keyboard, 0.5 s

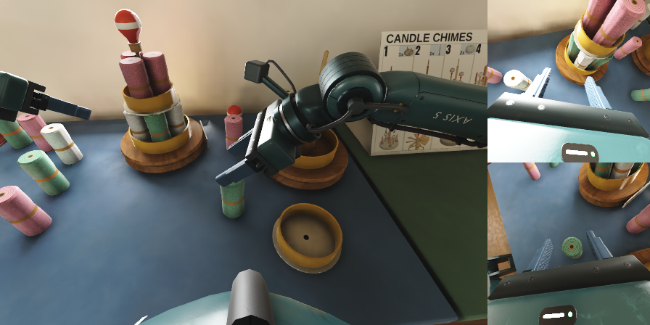R -23 256 272, -69 71 14, 20 0 98, 66. L -337 212 379, 30 70 64, 90 0 -43, 66. Base. Head 1 43. Camera 393, 0 68 73, 100 0 0

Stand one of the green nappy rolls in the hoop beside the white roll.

L> a114 f13 w36 q9
